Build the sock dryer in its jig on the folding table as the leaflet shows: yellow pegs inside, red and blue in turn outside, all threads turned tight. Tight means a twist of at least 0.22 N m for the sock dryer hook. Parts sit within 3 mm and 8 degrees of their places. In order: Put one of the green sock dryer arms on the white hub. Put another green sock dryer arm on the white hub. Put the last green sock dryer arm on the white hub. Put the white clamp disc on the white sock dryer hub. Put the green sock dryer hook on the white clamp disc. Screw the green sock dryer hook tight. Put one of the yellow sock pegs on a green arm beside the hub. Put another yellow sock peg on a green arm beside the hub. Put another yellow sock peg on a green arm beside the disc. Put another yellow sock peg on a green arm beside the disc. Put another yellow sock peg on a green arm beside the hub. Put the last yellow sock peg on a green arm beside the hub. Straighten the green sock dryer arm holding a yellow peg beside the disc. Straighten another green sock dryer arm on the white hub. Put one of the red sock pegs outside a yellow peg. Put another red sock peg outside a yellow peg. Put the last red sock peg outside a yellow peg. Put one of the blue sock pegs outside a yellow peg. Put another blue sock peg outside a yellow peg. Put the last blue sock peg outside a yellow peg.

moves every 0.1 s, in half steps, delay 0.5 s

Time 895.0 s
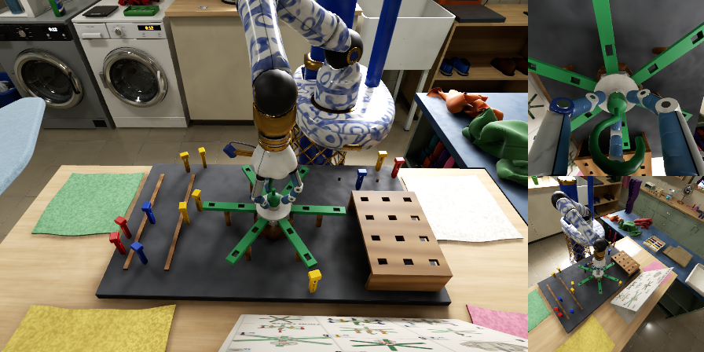C543 R500624361500600500559500580036t500474646i523513647m478513647e494538438

Rt500501500i497498499m503499499
R500500500500500500500t500504498i492495496m508496496
Rt500507496i487492494m514492494
Rt500510495i485490492m516491492
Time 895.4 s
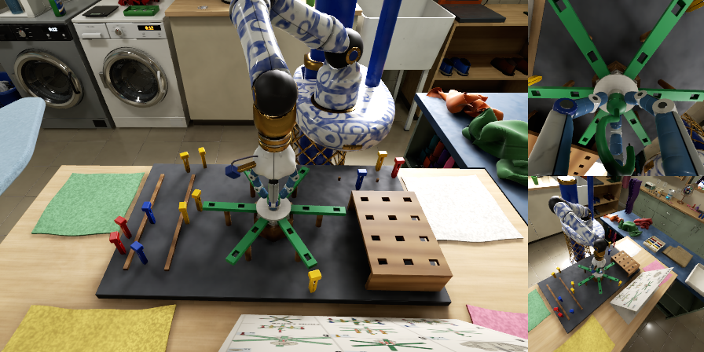C543 R500624361500600500503500600029t500478646i520511647m480511647e490543439

hold
Ri486491493
Ri486492493m514492493
R500498500500516500500
R500500500500540500500
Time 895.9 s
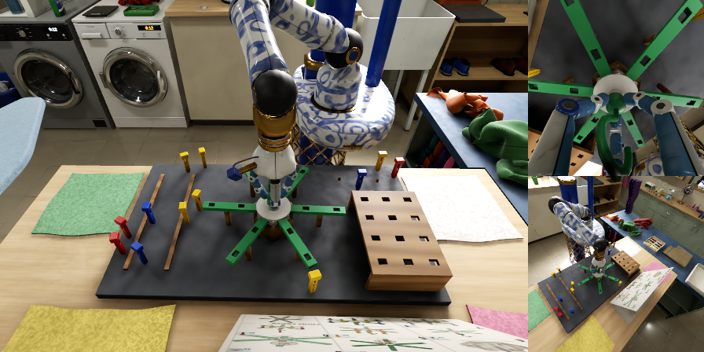C543 R500624361500600500494500600024t500481646i517510647m482510647e490543439

R500502500500570500500e511488496
R500502500500596500500
R500502500500608500500
R500502500500612500500
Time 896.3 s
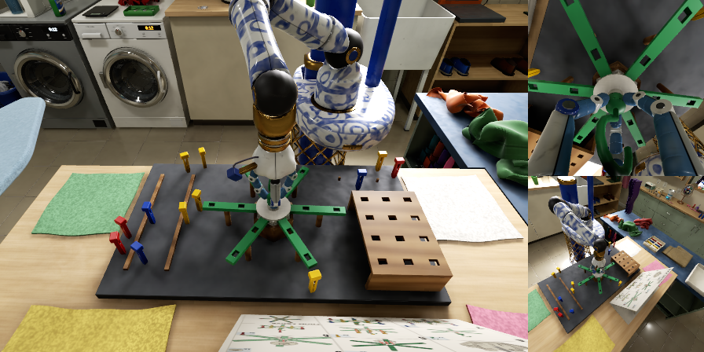C543 R500624361500600500495500600023t500481646i517510647m483510646e490543439

R500502500500614500500e526476493
R500502500500614500500
R500502500500614500500
R498502499500612500500i485493493m512490494
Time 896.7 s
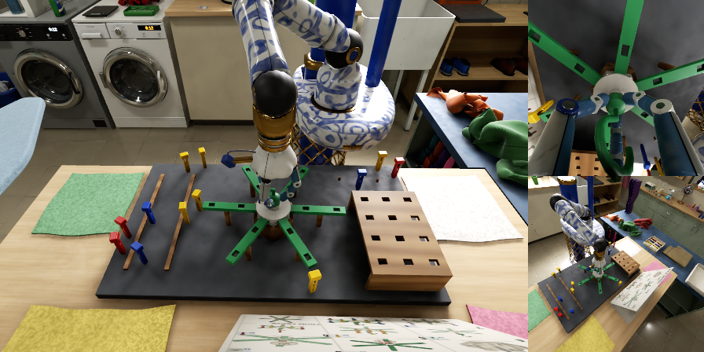C543 R500624361500600500540500592023t500481646i517510647m483510646e492540439

R498502499500612500500e525482490
R500502500500612500500
R498502499500614500500
R498502499502614501500
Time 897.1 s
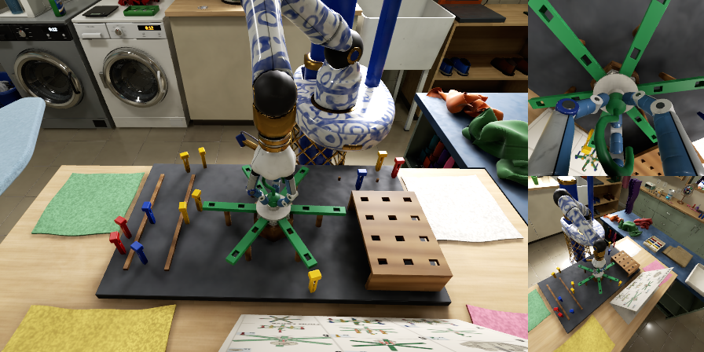C543 R500624361500600500597500523023t500481646i517509647m483510646e498535437

R498502499502614501500
R500502500500612500500e525488490
R500502500500612500500
R500502500500614500500
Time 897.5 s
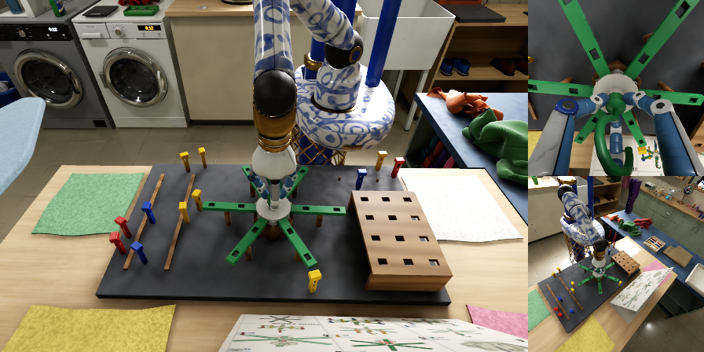C543 R500624361500600499583499444023t500481646i517510647m483510646e504530435

R500502500500614500500
R500502500500614500500
R500502500500612500500e522494491
R500502500500612500500
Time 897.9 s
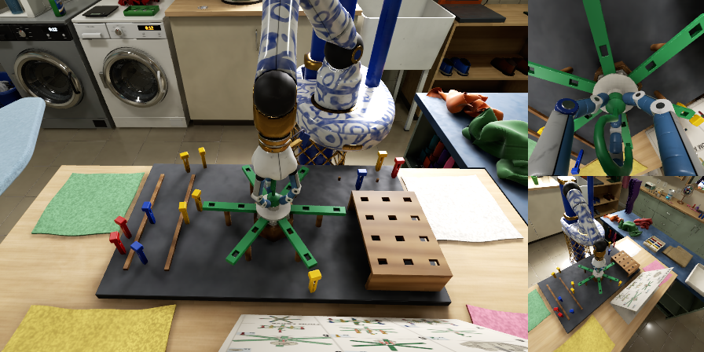C543 R500624360500600499515499401023t500480646i517510647m483510646e511526433

R500502500500612500500
R500502500500612500500
R500502500500612500500
R500502500502614501500e521498488
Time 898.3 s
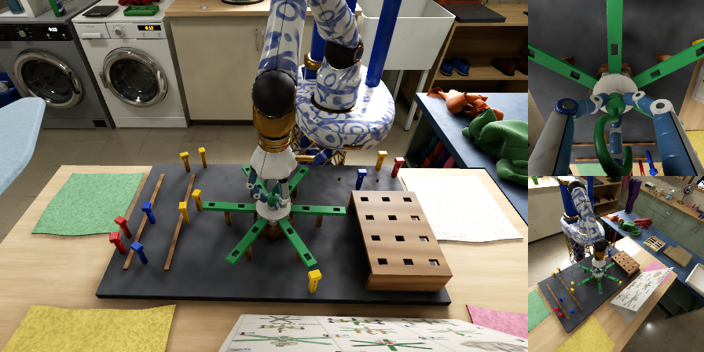C543 R500624360500600499437500422023t500480646i517509647m483509646e517524430

R500502500502614501500
R500502500500612500500
R501502498500612500500
R501502498500614500500
